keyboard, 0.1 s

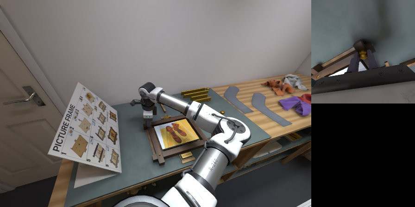R -39 523 456, 0 100 -1, 0 1 100, 24. Base. Camera 1427, 0 64 77, 100 0 0

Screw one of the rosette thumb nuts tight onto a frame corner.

> e13 x24
